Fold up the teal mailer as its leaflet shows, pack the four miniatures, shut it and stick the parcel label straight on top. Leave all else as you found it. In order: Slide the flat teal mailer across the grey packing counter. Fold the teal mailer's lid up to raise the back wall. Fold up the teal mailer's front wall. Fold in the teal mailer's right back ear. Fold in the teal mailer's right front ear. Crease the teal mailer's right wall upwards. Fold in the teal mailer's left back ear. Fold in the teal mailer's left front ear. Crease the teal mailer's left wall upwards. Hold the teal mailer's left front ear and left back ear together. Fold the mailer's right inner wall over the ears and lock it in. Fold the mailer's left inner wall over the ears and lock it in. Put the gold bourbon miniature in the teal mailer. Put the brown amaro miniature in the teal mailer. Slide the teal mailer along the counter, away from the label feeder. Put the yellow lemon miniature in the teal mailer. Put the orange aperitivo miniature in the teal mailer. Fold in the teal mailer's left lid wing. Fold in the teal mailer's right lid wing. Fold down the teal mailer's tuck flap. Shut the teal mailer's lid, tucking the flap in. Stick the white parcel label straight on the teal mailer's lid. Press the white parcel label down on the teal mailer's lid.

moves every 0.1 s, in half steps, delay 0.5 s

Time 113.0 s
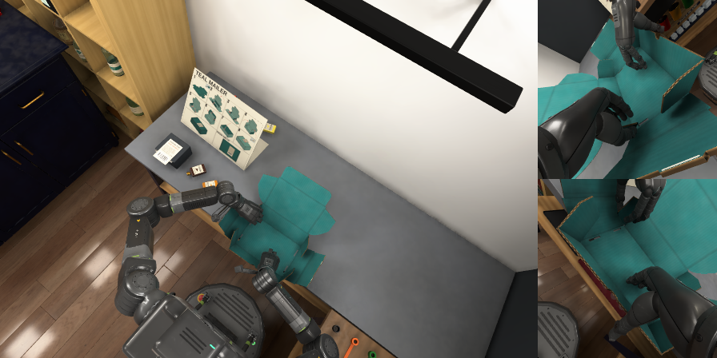C566 R524835296496599486529515595096t515490624i521598627m503602625r488600621l472599605e571795220 L510826346511598515418501557016t515469625i521438625m504438625r488439622l473438610e413778335

R503508505t500493499i500505499 Lt500496499i500501500m500500499r500502499l500503500
R503508505 L501500502t501490496i499504498m500501499r500503499
R504510507t501499499i500504499m501500500r500498500l500499501 Lt502483493i499506496m500502498r500504498
R504510507 Lt502482493i499508496r501504498l501502499
R505510506 Lm500504499l501503499
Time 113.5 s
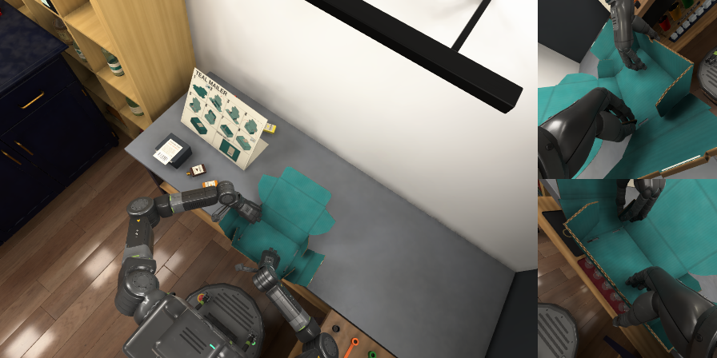C566 R525835298496599486528514595071t515509627i521592628m503596625r488596621l472596606e570795221 L510826346511598515418501557002t515463625i521447626m504446625r487447623l472446610e413778335

R505510504t500502500i501502499m500499500r500498500l500499501 Lr501504498
R505510504t500503500i501502499r500498500l500499500
R503510505m500499500r500498500 Lm501503498r500503499
R503510505t500503500i500502499m500499500r500498500l500499501
R503510505t500503500i500501499m500498500r500497500l500498501 L500498500500500500500
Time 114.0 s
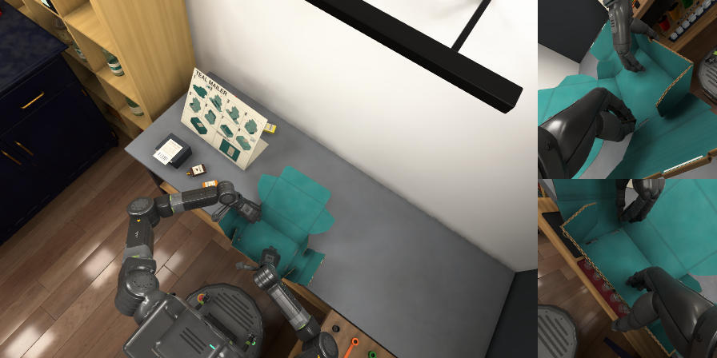C566 R525835300496599487528514595077t515502626i520592627m504596625r488594621l472595607e570795222 L510826346511598515418500557000t515461624i521448625m504447624r487447622l472448610e413778335

R503512505t500504500
R504510507 L499500498502500499500
L496504493510498493500
R503510501 L492508488520498487500
L487510484525500483500
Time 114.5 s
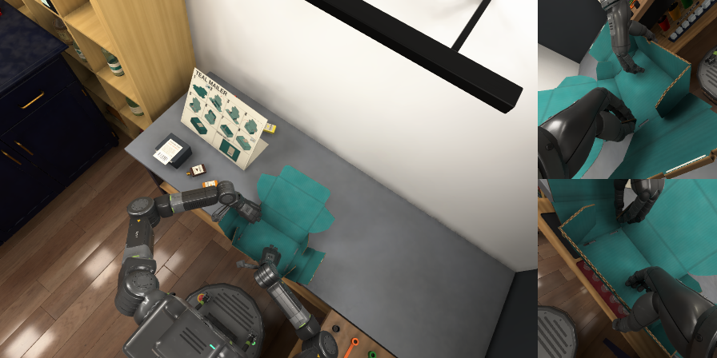C566 R526835301496599487528514595072t515504625i521589627m504593625r488592621l472593608e570795223 L510826346511598515418500557000t515461624i520448625m504447624r487448622l472449610e413778335

Rt501506500i500501500m500497500r500495500l500496501 L489512483527500482500
L492514484526500480500
L492514484526500480500
Rt500505500i500498500m500496500r500496500l500496500 L491514487527500482500
Rt500506500i500497500m500496500 L491516487527500482500
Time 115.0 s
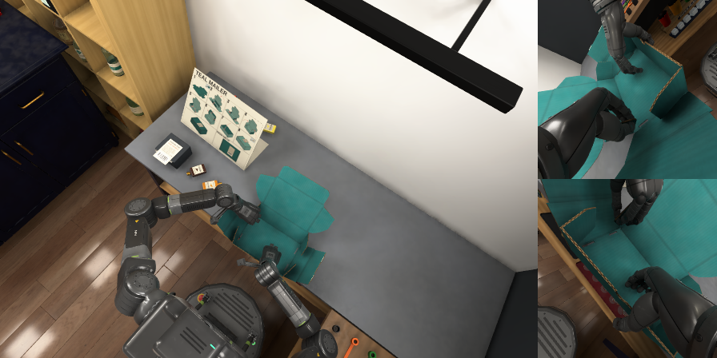C566 R526835303496599486528514595067t515506625i521586626m504590625r488589621l472591609e570795224 L510827345515596522418500557000t515461624i520448625m504447624r487448622l472449610e410778334

Rt500507499i500496500m500496500r500497500l500497500 L494518488526500480500
Rt500508499i500494500m500496500r500497500l500497500 L494518488526500480500
Rt501509499i500493500m500495500r500496500l500496500 L494518489527498482500t501485494r501504498l502502499
Rt501509499i500491500m500495500r500495500l500496500 L495520491525498483500
Rt501510499i500490500m500495500r500496500l500496500 L498516492516500487500
